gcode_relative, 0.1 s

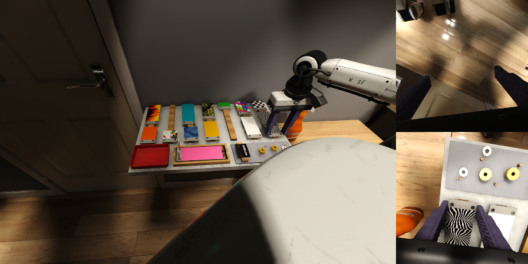R 259 -557 26, 0 0 -100, 59 80 0, 55. L 405 245 254, 0 0 -100, 0 100 0, 128. Base. Head -40 46. Camera 131 -52 461, 53 -45 -72, -65 -76 0

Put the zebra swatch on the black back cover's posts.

T1 G91 G1 X3.1 Y6.5 Z11.2 A0.0 B0.0 C-2.5 S44.4
